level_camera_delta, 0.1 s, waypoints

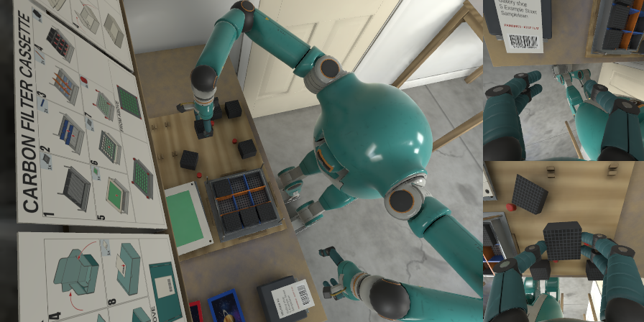R -32 872 522, -1 100 -3, -33 3 94, 49, tips 0 -34 145, 12 33 147, -12 33 147. L 332 818 55, -13 94 30, -28 -33 90, 67, tips 0 43 145, 12 -42 147, -12 -42 147. Base. Camera 1004, 10 91 41, 99 -11 0

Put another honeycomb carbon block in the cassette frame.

R543500442503498499485t500513497i500489498m500490498 L499501500500500499499t500500500i500500500m500500500 B500500500
